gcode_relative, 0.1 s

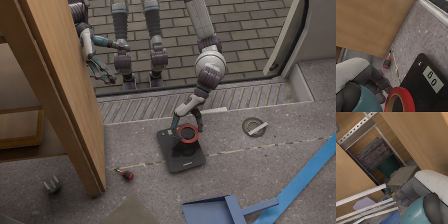R 701 -89 1045, 37 86 -36, 91 -42 -7, 119, tips 21 -14 152, 30 130 154, 6 130 155. L 803 164 675, 57 8 -81, -21 98 -5, 84, tips 20 -6 153, 30 -116 155, 6 -105 154. Camera 1550 -24 1965, -55 7 -83, 13 99 0

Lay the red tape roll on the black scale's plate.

T1 G91 G1 X0.0 Y0.4 Z0.0
T2 G91 G1 X11.6 Y-1.1 Z-6.9 A0.0 B0.0 C0.0 S69.4
